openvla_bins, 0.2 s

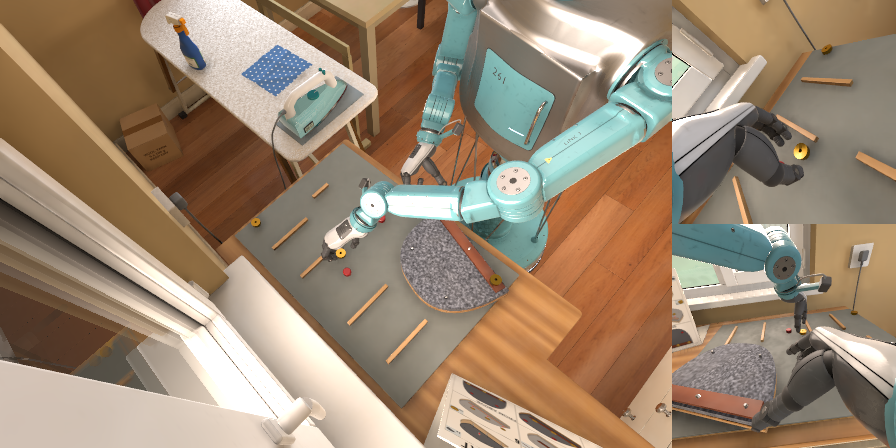R 231 -69 1076, 36 90 26, -92 38 -5, 72, tips 15 -12 123, 15 105 124, 6 44 75. L 19 67 1091, 12 46 88, 91 -41 9, 42, tips 15 -18 124, 24 -76 125, 6 -75 125. Base. Camera 1043, -12 -46 -88

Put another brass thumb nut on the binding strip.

128 128 128 128 128 128 190 128 128 128 128 128 128 128 128 128 127 128 129 128 128 128 112 128 128 128 128 128 128 128 128 128 128 128 128
